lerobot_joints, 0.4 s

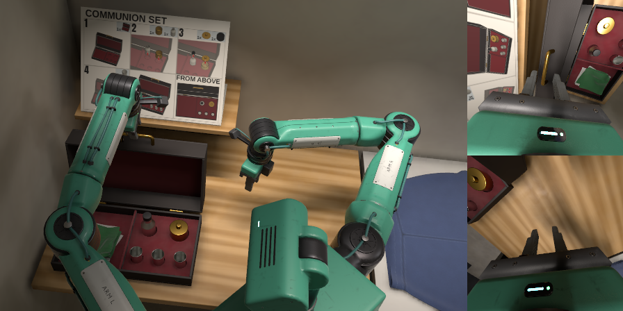R joints 97 71 -92 127 -88 89 -141, 460 -320 183, 7 3 -100, 30 -95 0, 30. L joints 102 -2 -83 52 94 -85 -84, 731 -114 328, 20 -23 -95, -63 72 -31, 34. Torso joints 597. Base. Camera -146 401 1355, 46 -48 -75, -68 -73 6
{"right_j1.pos": 97.5, "right_j2.pos": 70.6, "right_j3.pos": -92.2, "right_j4.pos": 127.0, "right_j5.pos": -87.7, "right_j6.pos": 89.0, "right_j7.pos": -140.9, "right_grip.pos": 27, "left_j1.pos": 102.3, "left_j2.pos": -1.6, "left_j3.pos": -82.7, "left_j4.pos": 51.8, "left_j5.pos": 93.5, "left_j6.pos": -84.8, "left_j7.pos": -84.2, "left_grip.pos": 31, "t1.pos": 597.4, "forward.pos": 0.0, "left.pos": 0.0, "turn_left.pos": 0.0}

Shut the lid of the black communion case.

{"right_j1.pos": 97.5, "right_j2.pos": 70.2, "right_j3.pos": -92.2, "right_j4.pos": 127.0, "right_j5.pos": -87.6, "right_j6.pos": 89.1, "right_j7.pos": -140.5, "right_grip.pos": 27, "left_j1.pos": 102.2, "left_j2.pos": -1.3, "left_j3.pos": -82.7, "left_j4.pos": 52.3, "left_j5.pos": 93.5, "left_j6.pos": -84.8, "left_j7.pos": -84.1, "left_grip.pos": 31, "t1.pos": 597.4, "forward.pos": 0.0, "left.pos": 0.0, "turn_left.pos": 0.0}
